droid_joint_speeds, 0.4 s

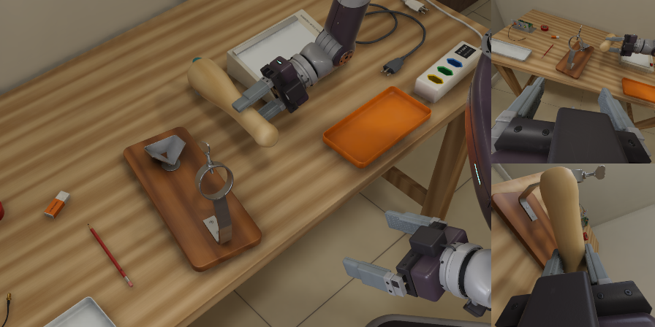R joints 20 39 68 62 -65 -67 -62, 528 -162 172, 72 62 -31, 42 -4 90, 40. L joints 58 6 56 132 -87 -64 -13, 303 197 291, 73 -52 -44, -56 -83 2, 94. Torso joints 854. Camera 416 762 1083, 8 -66 -75, -99 -11 -1

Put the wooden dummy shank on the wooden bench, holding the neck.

[0.06, 0.16, 0.01, 0.01, -0.11, 0.10, 0.07, 0.68, 0.00, 0.00, 0.00, 0.00, 0.00, 0.00, 0.00, 0.00, 0.000]
